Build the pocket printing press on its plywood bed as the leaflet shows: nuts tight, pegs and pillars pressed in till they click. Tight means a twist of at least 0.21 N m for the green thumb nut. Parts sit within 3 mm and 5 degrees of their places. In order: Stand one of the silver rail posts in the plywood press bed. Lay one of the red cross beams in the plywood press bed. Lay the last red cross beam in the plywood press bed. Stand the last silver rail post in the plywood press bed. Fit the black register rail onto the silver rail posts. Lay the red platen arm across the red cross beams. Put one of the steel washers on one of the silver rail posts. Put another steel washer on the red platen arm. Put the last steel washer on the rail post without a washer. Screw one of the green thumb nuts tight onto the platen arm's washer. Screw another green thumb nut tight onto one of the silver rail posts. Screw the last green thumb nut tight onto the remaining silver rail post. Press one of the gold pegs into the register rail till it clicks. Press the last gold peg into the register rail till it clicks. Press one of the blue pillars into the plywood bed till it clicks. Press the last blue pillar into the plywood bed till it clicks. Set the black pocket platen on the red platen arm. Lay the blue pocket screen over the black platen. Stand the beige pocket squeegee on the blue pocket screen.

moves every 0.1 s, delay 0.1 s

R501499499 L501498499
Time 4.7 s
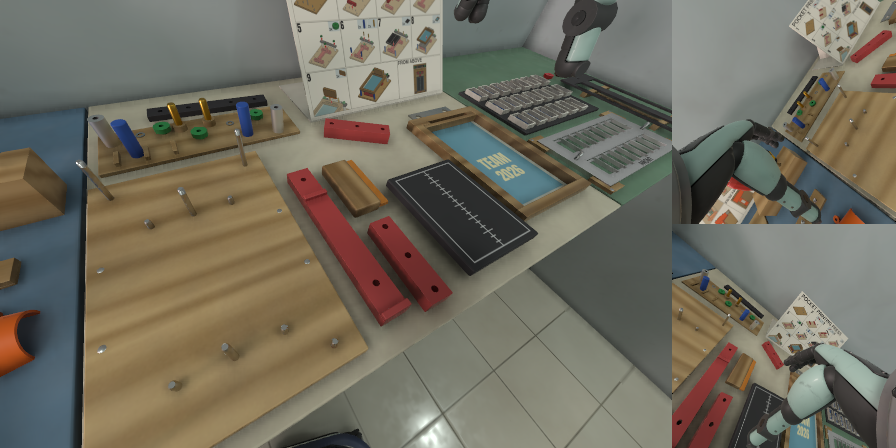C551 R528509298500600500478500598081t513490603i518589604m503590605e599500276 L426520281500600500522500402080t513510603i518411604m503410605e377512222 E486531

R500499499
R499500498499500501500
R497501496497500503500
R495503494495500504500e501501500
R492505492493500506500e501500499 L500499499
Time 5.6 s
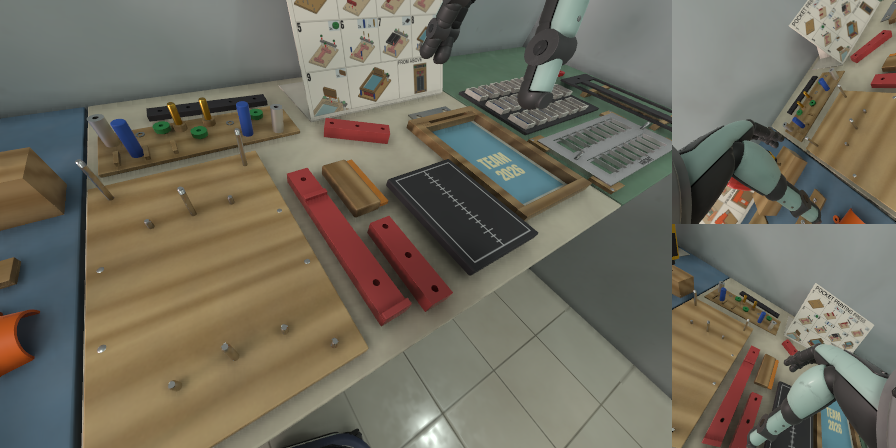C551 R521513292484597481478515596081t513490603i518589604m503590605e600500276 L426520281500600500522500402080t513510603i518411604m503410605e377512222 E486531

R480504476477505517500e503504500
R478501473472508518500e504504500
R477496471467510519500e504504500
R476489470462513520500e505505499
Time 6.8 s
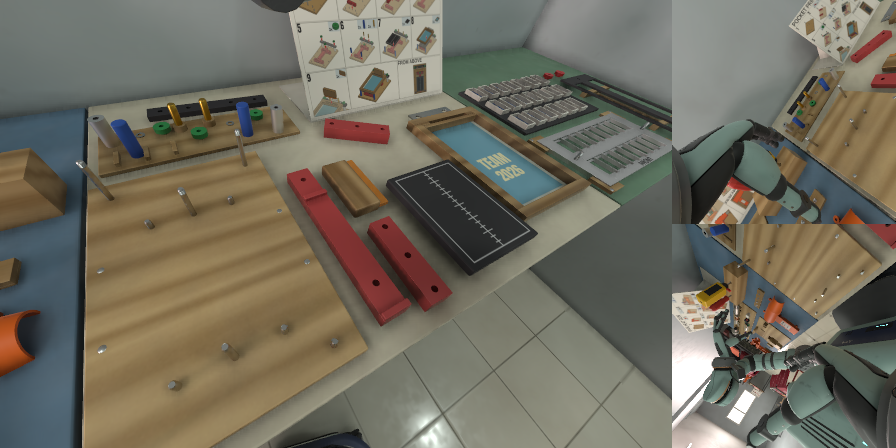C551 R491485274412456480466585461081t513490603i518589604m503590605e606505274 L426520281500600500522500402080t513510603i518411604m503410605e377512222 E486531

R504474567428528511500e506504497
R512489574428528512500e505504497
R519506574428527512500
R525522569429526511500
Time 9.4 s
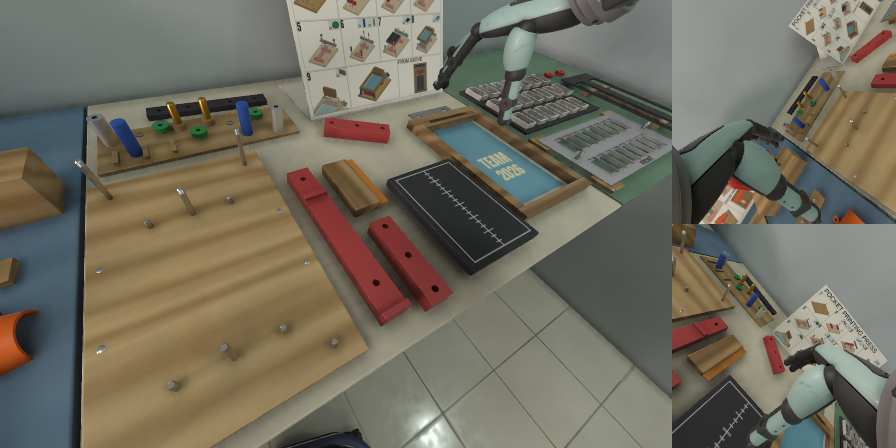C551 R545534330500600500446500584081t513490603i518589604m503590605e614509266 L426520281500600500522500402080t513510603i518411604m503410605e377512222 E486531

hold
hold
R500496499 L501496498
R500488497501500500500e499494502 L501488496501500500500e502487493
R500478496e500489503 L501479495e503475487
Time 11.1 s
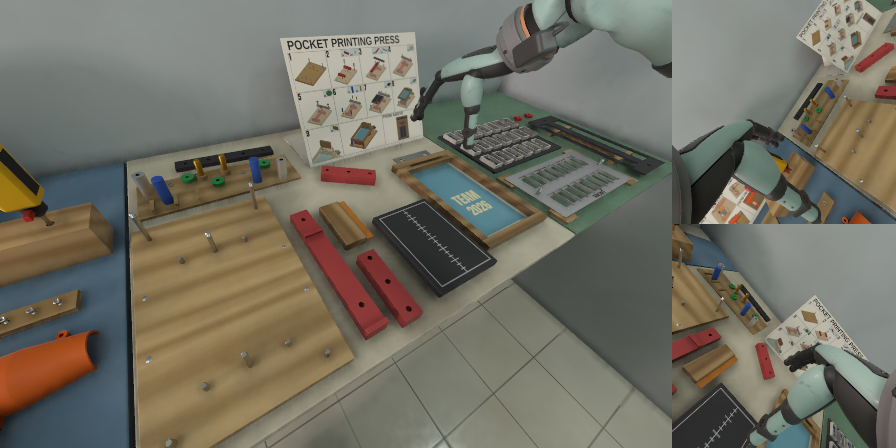C546 R542541341500600500445500584081t513490603i518589604m503590605e611522281 L423527292500600500523500403080t513510603i518411604m503410605e377514226 E486531

E571505
E602507
E623508
E630509
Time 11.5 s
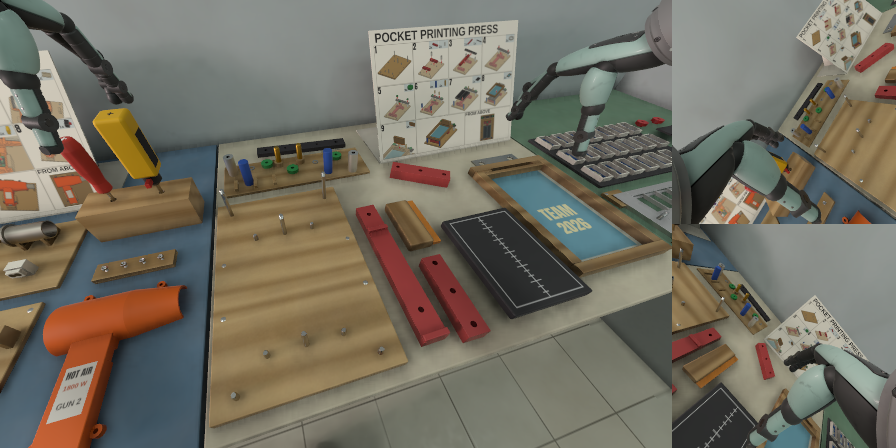C547 R568541328500600500467500594081t513490603i518589604m503590605e621522253 L441526308500600500499500400080t513510603i518411604m503410605e380514255 E500532

E620508
E595506
E559504
hold
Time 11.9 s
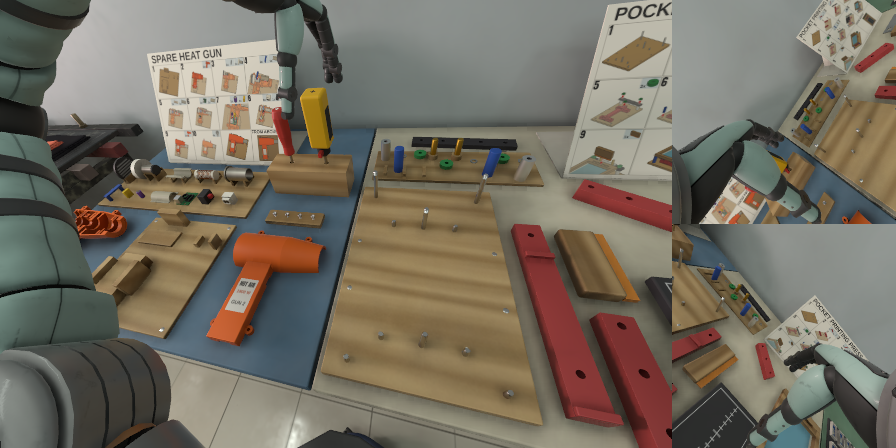C547 R611540278500600500521500598081t513490603i518589604m503590605e617522186 L493526327500600500447500415080t513510603i518411604m503410605e412514313 E533534

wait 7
Li501500500
Li502500500m501500500
Lm502500500
hold
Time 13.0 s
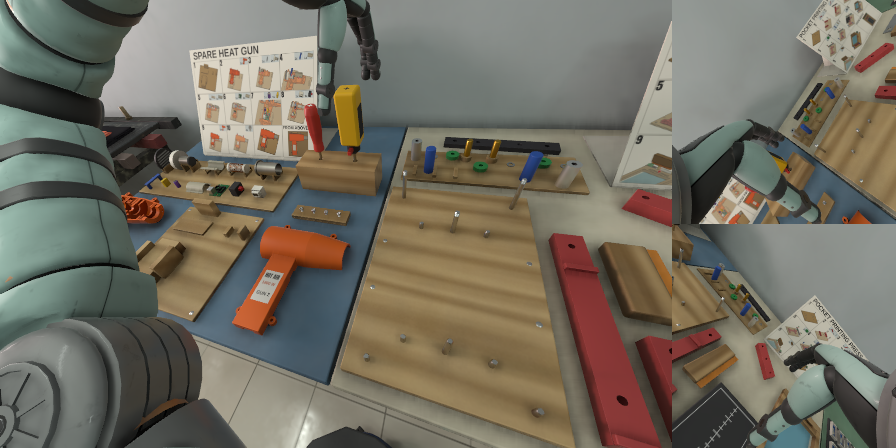C546 R614541271500600500527500596081t513490603i518589604m503590605e615522178 L499526327500600500442500419080t513510603i519411604m504410605e418514318 E536535

hold
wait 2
L504505508500496500500t500498501i500505501m500502500
L511513519500491500500t500493501i500510501m500508500
L517520529500487500500t500488501i500514501m500512500
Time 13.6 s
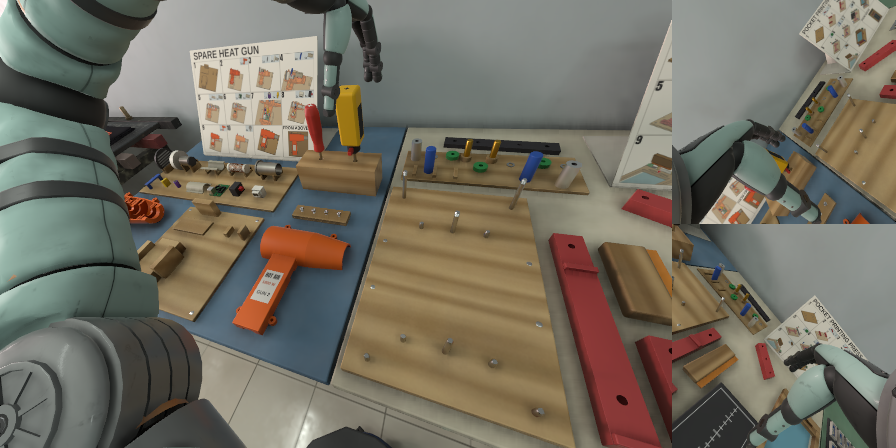C546 R614540271500600500527500596081t513490603i518589604m503590605e615522179 L500527329500600500444500417080t513510603i520413605m505411605e419514319 E536535

L520524536500484500500t500489501i500512500m500512500
L521526538501483500500t500491500i500511500m500512500
L522527538501483500500t500495499i500511500m500512500
L522527537501483500500t500496498i500506500m500512500
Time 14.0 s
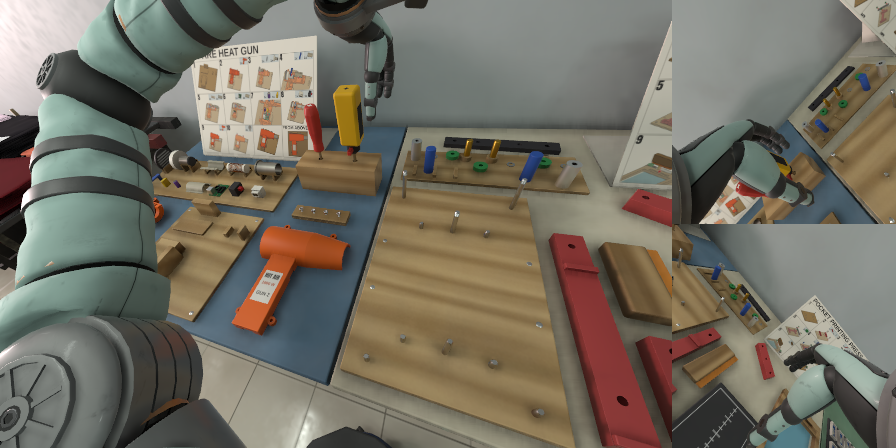C546 R614541271500600500527500596081t513490603i518589604m503590605e615522178 L510539346499600499467499406054t513496606i520430606m505427605e428517323 E536535

L521527538501483499500t500492500i500505500m500505500
L521527538502483499500t500489500i500503500m500505500
L522526538502483500500t500496500i500504500
L522526538501483500500t501484497i499510498m500511497
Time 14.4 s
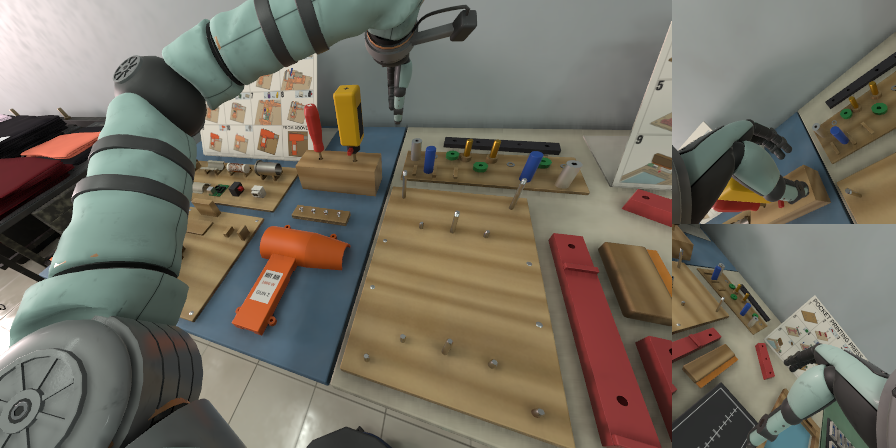C546 R614541270500600500527500596081t513490603i518589604m503590605e614522178 L519551363500600499492499400037t513487605i520437606m505437605e442521328 E536535

L522527538501483499500t500498500i501500500m500501500
L522527539502483499500t500499500i501497500
L521527538502483500500
L518530533502485500500
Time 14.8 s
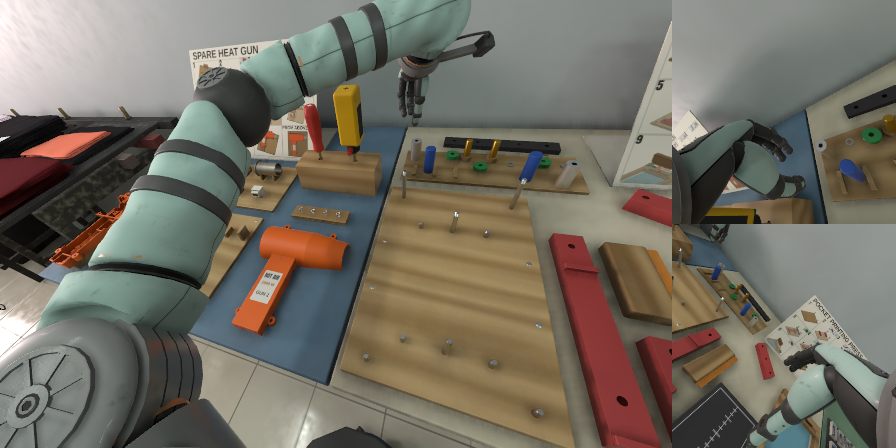C546 R614541270500600500527500596081t513490603i518589604m503590605e614522178 L529563380500600498518499402031t513482604i520439605m505439605e461528329 E536535

L516531527502488499500t500501500m500499500
L509529516502492499500
L502526506
L499516501
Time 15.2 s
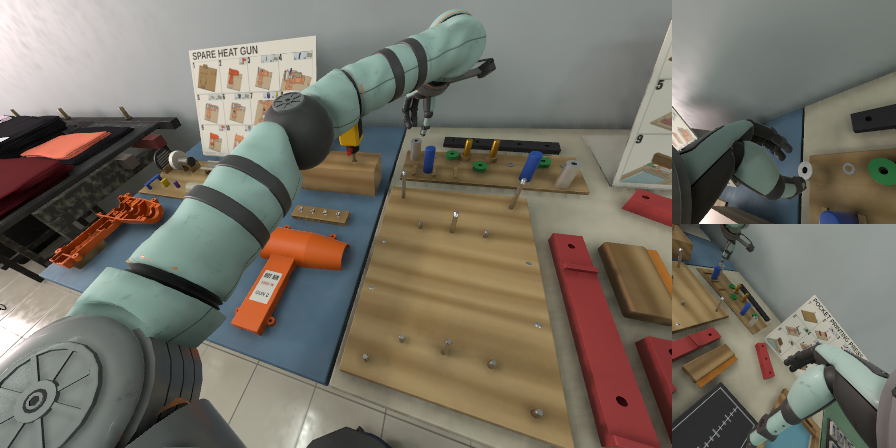C546 R614541270500600500527500596081t513490603i518589604m503590605e614522178 L535576390500600498533499406033t513483604i520438605m505438605e480537325 E536535

L498507499
hold
L499500499
hold
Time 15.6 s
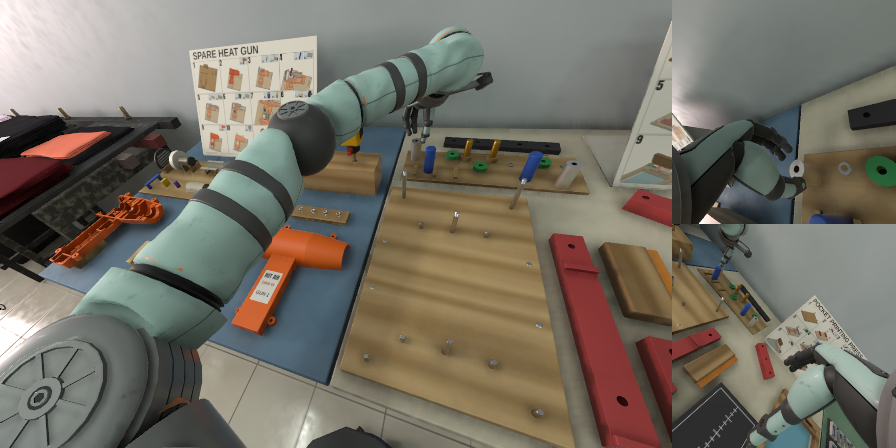C546 R614540270500600500527500596081t513490603i518589604m503590605e614522178 L536581390500600500533500406033t513483604i520438605m505438605e481539325 E536535

hold
L498498498
hold
L498499498
L498506498
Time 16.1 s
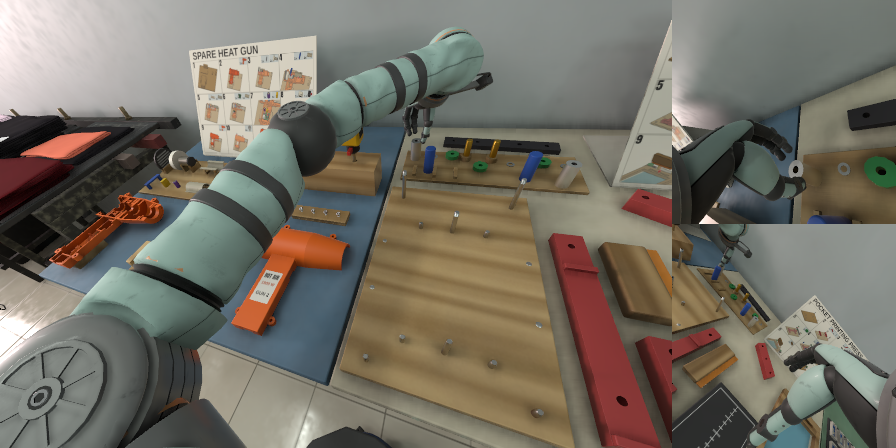C546 R614541270500600500527500596081t513490603i518589604m503590605e614522178 L536581390500600500533500406033t513483604i520438605m505438605e481539325 E536535

L499513498
L499515499
L498514499
L498508498
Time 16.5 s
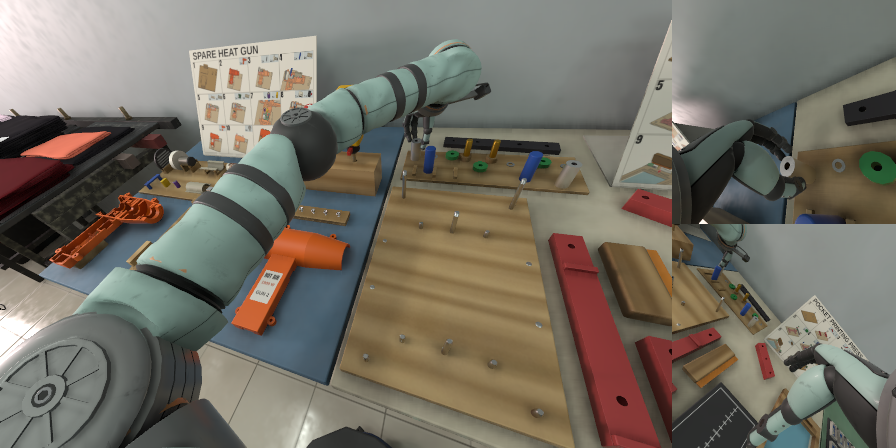C546 R614541270500600500527500596081t513490603i518589604m503590605e614522178 L536586390500600500533500406033t513483604i520438605m505438605e481542325 E536535

hold
hold
Lt500497500i500503500m500503500
Lt500495500i500505500m500505500
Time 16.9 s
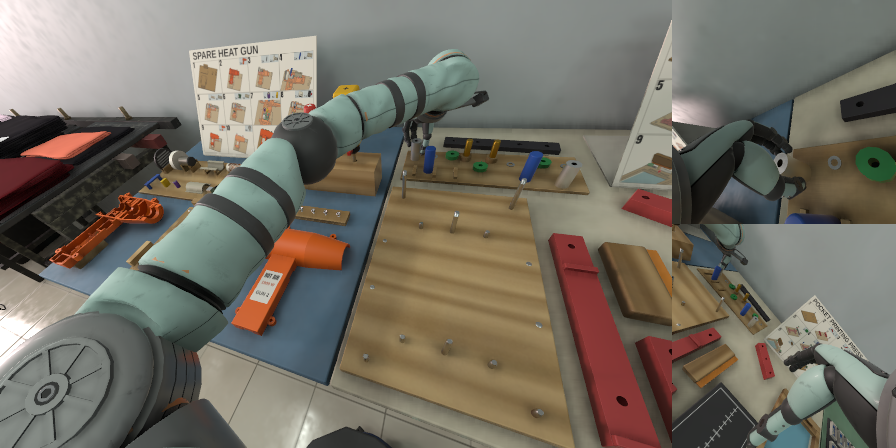C546 R614540270500600500527500596081t513490603i518589604m503590605e614522178 L536588390500600500533500406033t513483604i520438605m505438605e480543325 E536535

Lm500505500
Lt500496500i500505500m500505500
Lt500496500i500505500m500505500
Lt500496500i500505500m500505500
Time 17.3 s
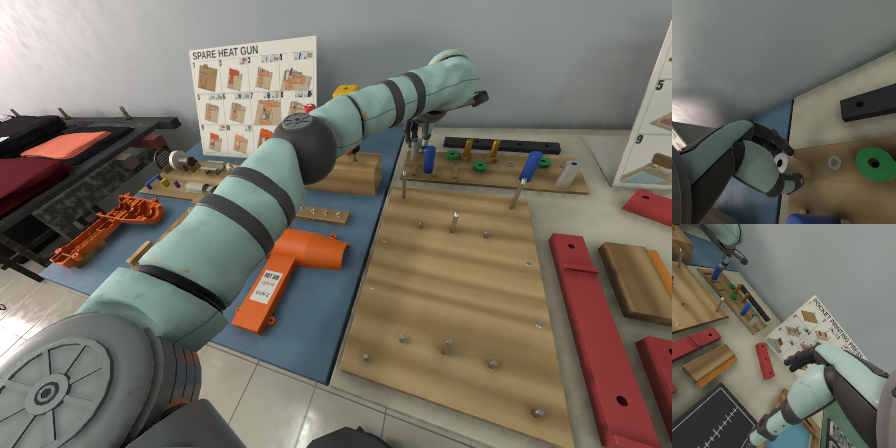C546 R614541270500600500527500596081t513490603i518589604m503590605e614522178 L536588390500600500533500406023t513479604i520443605m505443605e480543325 E536535

Lt500499500i500505500m500501500
Lt500501500i500505500
Lt500499500i500502500m500502499
Lt500493499m500504499
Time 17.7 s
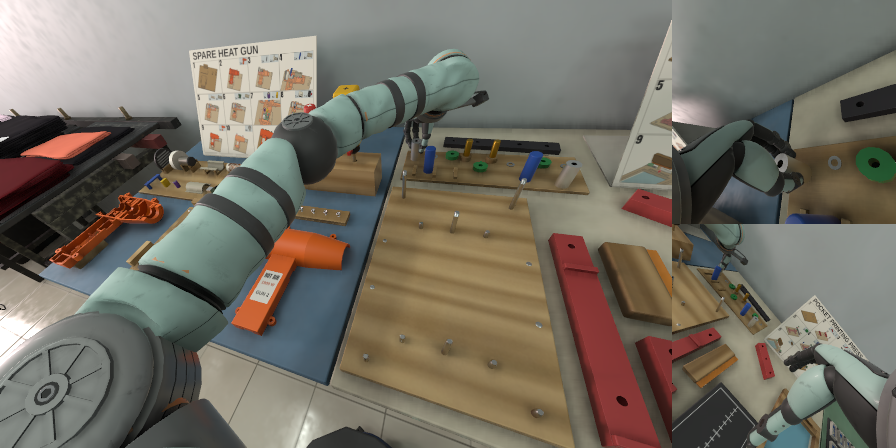C546 R614541270500600500527500596081t513490603i518589604m503590605e614522178 L536588390500600500533500406018t513478605i521448606m505445606e480543325 E536535

Lt501489497i499502498m500505498
hold
L498498499t500490497i499504498m500506498
L498492499i499505499
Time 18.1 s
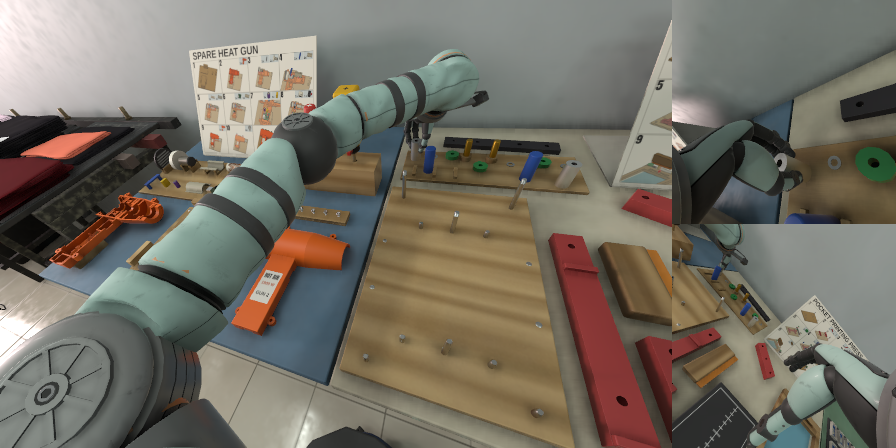C546 R614541270500600500527500596081t513490603i518589604m503590605e614522178 L536588390500600500533500406016t513476604i520448605m506446605e480543325 E536535

L498485498
L498482498m499507498
L498483498t501490498
L498488498
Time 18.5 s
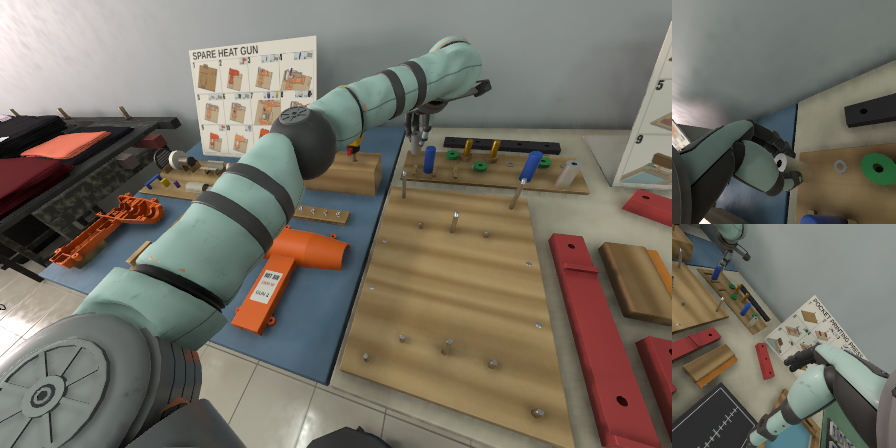C546 R614540270500600500527500596081t513490603i518589604m503590605e614522178 L536583390500600500533500406015t513476604i520449605m505447606e480541325 E536535

L498494499t501489497
L498497499t501488497
hold
Lm500507497
hold
